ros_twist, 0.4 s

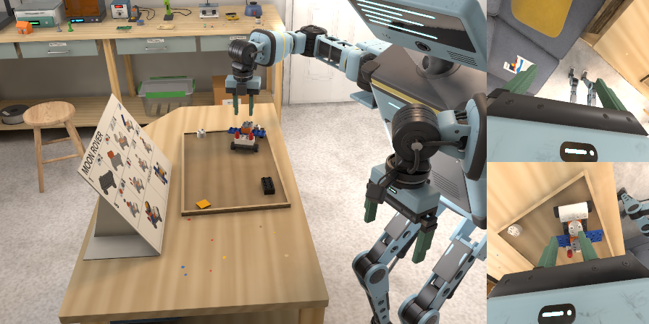R 364 -536 943, 0 1 -100, -79 61 0, 39. L 497 283 1080, 0 0 -100, 0 -100 0, 110. Camera 1013 702 1628, -39 -75 -54, -88 47 -2

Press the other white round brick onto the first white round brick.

right_twist: {linear: {x: 0.173, y: -0.154, z: 0.007}, angular: {x: 0.01, y: 0.00, z: 0.90}}
right_gripper: {position: 0.041}
left_twist: {linear: {x: 0.000, y: 0.000, z: 0.000}, angular: {x: 0.00, y: 0.00, z: 0.00}}
left_gripper: {position: 0.110}
